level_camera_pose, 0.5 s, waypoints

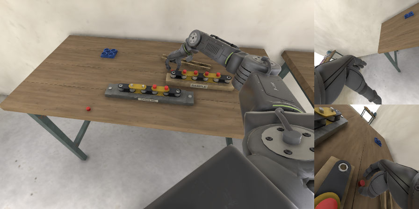R 83 499 637, 0 100 0, -89 0 45, 27, tips 12 19 105, 19 59 105, 6 59 105, -8 34 56, -18 33 50. L -566 221 61, 0 100 0, 54 0 -84, 81, tips 13 10 103, 18 -89 104, 3 -90 105, -11 -90 102, -24 -88 86. Base. Head -33 51. Camera 523, 0 78 62, 100 0 0
R521625409500600500411500545027t500500500i500500500m500500500r500500500l500500500 L359555265500600500554500416081t500500500i500500500m500500500r500500500l500500500 B500500500 E500500

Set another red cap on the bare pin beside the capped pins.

R521627409500600500410500544023t500503500i500498500m500497500r500500499
